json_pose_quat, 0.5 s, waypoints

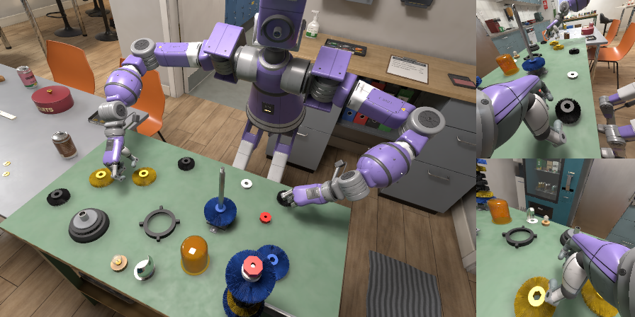R 505 -346 63, -4 39 -92, 99 11 0, 29, tips 16 16 107, 16 78 108, 6 43 74, -10 40 66. L 337 221 51, -34 -20 -92, -50 86 0, 29, tips 16 -16 107, 16 -78 108, 6 -43 74, -10 -40 66. Base. Camera 948 197 776, -68 -23 -70, -39 92 8
{"right": {"position": [0.505, -0.346, 0.063], "rotation": [0.149, -0.652, -0.732, -0.134], "gripper": 0.029, "thumb": [0.016, 0.016, 0.107], "index": [0.016, 0.078, 0.108], "middle": [0.006, 0.043, 0.074], "ring": [-0.010, 0.040, 0.066]}, "left": {"position": [0.337, 0.221, 0.051], "rotation": [0.197, 0.255, -0.945, 0.054], "gripper": 0.029, "thumb": [0.016, -0.016, 0.107], "index": [0.016, -0.078, 0.108], "middle": [0.006, -0.043, 0.074], "ring": [-0.010, -0.040, 0.066]}, "base": [0.000, 0.000, 0.000]}

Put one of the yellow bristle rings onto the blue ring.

{"right": {"position": [0.518, -0.494, 0.052], "rotation": [0.142, -0.687, -0.698, -0.142], "thumb": [0.016, 0.016, 0.106], "index": [0.016, 0.077, 0.107], "middle": [0.006, 0.044, 0.074], "ring": [-0.010, 0.040, 0.065]}, "left": {"gripper": 0.030, "thumb": [0.016, -0.015, 0.106], "index": [0.016, -0.077, 0.107], "middle": [0.006, -0.044, 0.074]}}
